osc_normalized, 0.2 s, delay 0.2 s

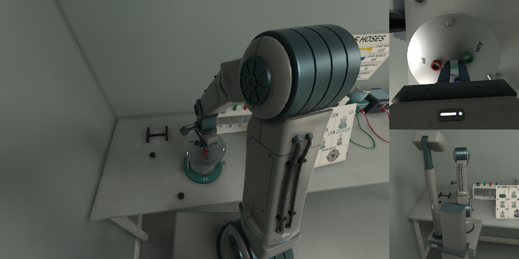R 417 111 159, 0 0 -100, 89 46 0, 17. Base. Camera 3 151 734, 67 0 -74, 1 -100 0

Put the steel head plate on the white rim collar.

[0.000, 0.001, -0.008, 0.000, 0.000, 0.000, 0.43, 0.000, 0.000, 0.000]
